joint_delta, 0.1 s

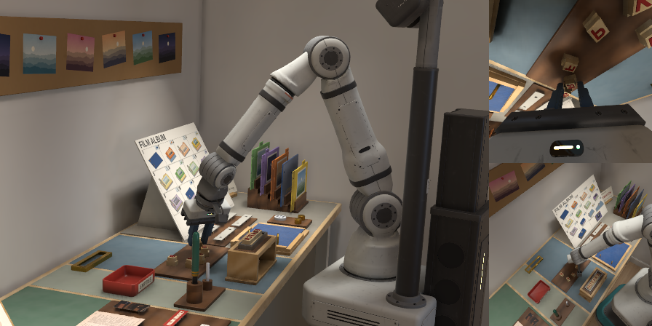R joints -38 17 127 -45 35 106, 460 199 37, 38 -22 -90, 51 86 0, 27. Torso joints 372. Camera -505 1648 581, 49 -85 -19, -86 -51 4

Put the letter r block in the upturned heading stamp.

R500499500501501498481
